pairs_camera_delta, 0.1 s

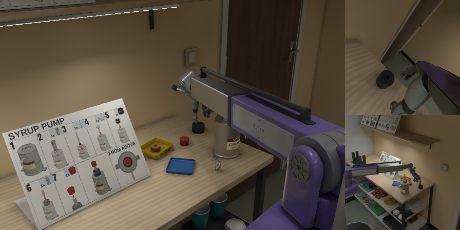R 128 11 1517, 2 92 39, 64 -31 70, 66, tips 15 7 122, 24 88 123, 6 88 123, -9 32 78, -18 32 70. Base. Camera 697, -1 -92 -39

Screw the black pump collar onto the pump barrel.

position x=-7 y=-14 z=+32 rotation rx=-0.1 ry=-5.3 rz=-2.3 thumb thumb_x=+0 thumb_y=+0 thumb_z=+0 index index_x=+0 index_y=+0 index_z=+0 ring ring_x=+0 ring_y=+0 ring_z=-1 little little_x=+0 little_y=+0 little_z=+1 | base forward=+0 left=+0 turn_left=+0.0
